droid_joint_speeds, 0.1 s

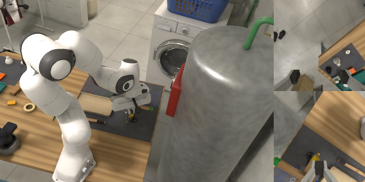R joints -44 -22 15 167 -13 41 -61, 312 -543 173, -22 -16 -96, -64 76 2, 0. L joints -64 68 85 96 -69 79 -188, 722 419 227, 6 -2 -100, -62 -79 -2, 80. Camera -525 -775 1218, 68 17 -72, 32 -95 7

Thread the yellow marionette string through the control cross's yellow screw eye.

[0.00, 0.05, 0.03, 0.00, -0.01, -0.05, 0.05, 1.00, 0.00, 0.00, 0.00, 0.00, 0.00, 0.00, 0.00, 0.00]
